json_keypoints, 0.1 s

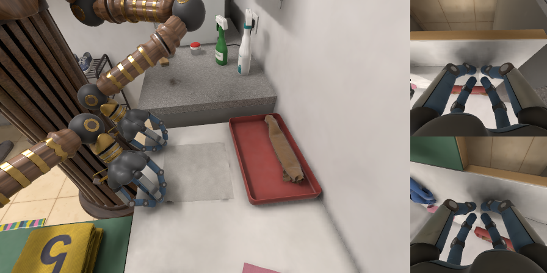R 571 -256 855, 59 -13 -80, 28 96 6, 22, tips 0 -21 179, 21 0 179, 0 21 179, -21 0 179. L 471 -42 853, 56 20 -80, -79 42 -44, 22, tips 0 21 179, 20 0 179, 0 -21 178, -21 0 178. Base. Camera 834 -444 1419, -26 62 -74, 94 33 -5
{"right": {"points": [499.6, -240.5, 949.9, 564.8, -275.7, 853.2, 576.8, -235.3, 855.8], "thumb": [0.0, -21.1, 179.0], "index": [20.7, 0.0, 178.7], "middle": [0.4, 20.8, 178.5], "ring": [-20.7, -0.2, 178.6]}, "left": {"points": [404.5, -66.1, 949.1, 454.9, -32.8, 843.3, 488.0, -50.3, 861.8], "thumb": [0.0, 20.9, 178.8], "index": [20.5, -0.3, 178.7], "middle": [0.2, -20.5, 178.4], "ring": [-20.5, -0.1, 178.5]}, "base": [0.0, 0.0, 0.000]}

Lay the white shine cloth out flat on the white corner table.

{"right": {"points": [495.1, -248.0, 958.6, 559.9, -284.3, 861.8, 572.4, -241.9, 864.4], "thumb": [0.0, -22.2, 179.0], "index": [22.1, 0.0, 178.7], "middle": [0.3, 22.2, 178.6], "ring": [-22.1, -0.2, 178.7]}, "left": {"points": [396.5, -65.1, 957.7, 445.8, -31.1, 851.5, 480.6, -49.5, 870.8], "thumb": [0.0, 22.0, 178.8], "index": [21.3, -0.3, 178.7], "middle": [0.2, -21.9, 178.5], "ring": [-22.2, -0.1, 178.1]}}
